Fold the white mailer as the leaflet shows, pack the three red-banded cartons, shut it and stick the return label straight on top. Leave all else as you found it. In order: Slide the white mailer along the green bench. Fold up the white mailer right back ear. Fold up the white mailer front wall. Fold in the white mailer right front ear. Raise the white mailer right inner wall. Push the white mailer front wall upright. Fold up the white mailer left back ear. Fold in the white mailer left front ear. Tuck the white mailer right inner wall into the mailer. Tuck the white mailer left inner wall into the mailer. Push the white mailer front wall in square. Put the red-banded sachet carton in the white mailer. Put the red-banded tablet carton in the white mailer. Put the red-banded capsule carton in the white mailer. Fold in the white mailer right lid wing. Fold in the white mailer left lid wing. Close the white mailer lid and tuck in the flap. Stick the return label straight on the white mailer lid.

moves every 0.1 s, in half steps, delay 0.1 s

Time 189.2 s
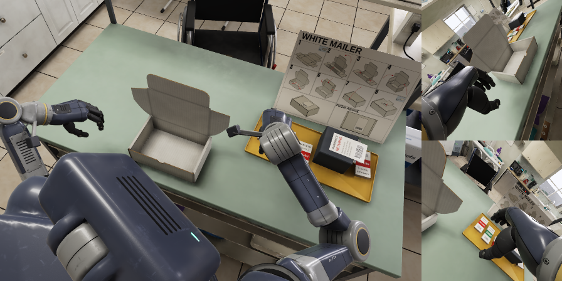C557 R549674367504599517520483596083t515498624i521596625m504596625r487596622l472597606e591676294 L421689378523597512415526454033t515478624i521429625m504429625r487429622l473427609e400707320

hold
hold
Rt500499500i500502499
Rt500492499i500510497m500505499r500502499
Rt500480494i500522490m500516494r500511496l500506497
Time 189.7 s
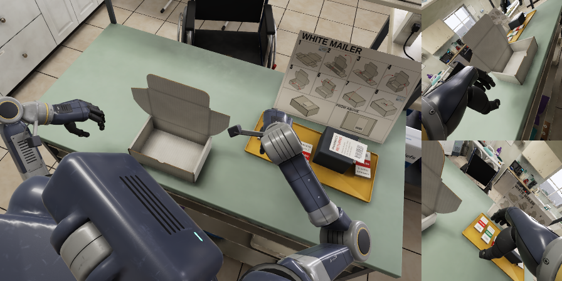C557 R550674367504599517520483596084t515498624i521596625m504596625r487596622l472597606e591676294 L422689378523597512415526454033t515478624i521429625m504429625r487429622l473427609e400707320

Rt500473487i500524487m500523490r500522491l499512493
Rt501475484i500522486m500527485r500525488l498523483
Rt499486488i500514491r500522487l498522481
Rt500494494i500507495m500510493r500514491
Rt500498498l499506493
